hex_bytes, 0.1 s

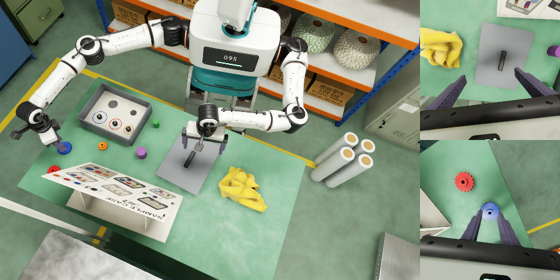R -530 1123 474, 0 100 0, -53 0 85, 40. L 56 1024 434, 0 100 0, -99 0 14, 128. Base. Camera 1171, 7 91 42, 100 -8 0

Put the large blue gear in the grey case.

7FE800857800800800B1F800800800800800800000800800800
